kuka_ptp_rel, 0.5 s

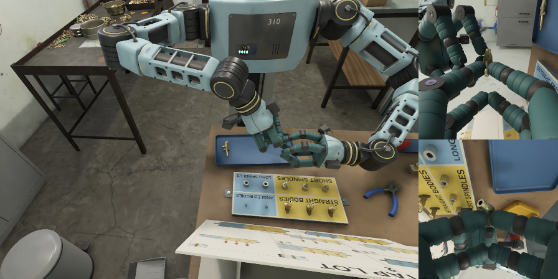R joints 99 33 -96 106 -73 54 70, 436 41 120, 1 56 -83, -100 2 0, 1, tips 19 -8 110, 19 9 110, -19 6 108, -19 -7 108. L joints 49 56 -69 97 -11 54 73, 454 65 111, -1 -100 5, 0 -5 -100, 1, tips 18 7 131, 19 -10 131, -19 -5 130, -19 6 130. Torso joints 635. Base. Camera 845 -66 567, -67 -11 -74, -10 99 -6

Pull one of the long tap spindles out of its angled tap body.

R: GRIP(22.6)
R: SET_thumb({thumb_x 0.0, thumb_y -11.9, thumb_z 0.6})
R: SET_index({index_x 0.0, index_y 12.3, index_z -0.2})
R: SET_middle({middle_x 0.0, middle_y 12.7, middle_z 0.9})
R: SET_ring({ring_x 0.0, ring_y -11.4, ring_z 0.7})
L: GRIP(0.0)
